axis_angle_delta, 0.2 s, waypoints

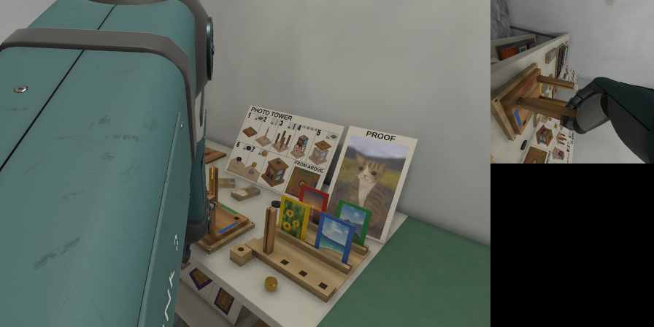R 215 -724 154, -34 -81 -47, 84 -49 22, 15, tips 16 30 124, 21 60 126, 4 60 125. Base. Camera 24 -90 535, 15 -91 -39, -98 -18 5

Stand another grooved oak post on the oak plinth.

position: 0.1 -0.3 0.1; rotation: 0.97 0.23 -0.01 3.0; gripper: 0.1; thumb: 0.1 1.9 -0.6; index: -0.1 -1.4 -0.5; middle: 0.0 -0.5 -0.2
base: 0.0 0.0 0.0
